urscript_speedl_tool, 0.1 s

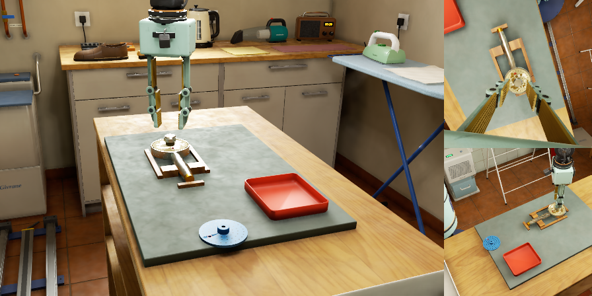R -124 365 1123, 0 100 0, -99 0 14, 50. Camera 483, 1 37 93, 100 -2 0

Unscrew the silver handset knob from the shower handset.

speedl(in_tool([0.000, 0.000, 0.073, 0.00, 0.00, 0.00]), a=5)
rq_move(182)
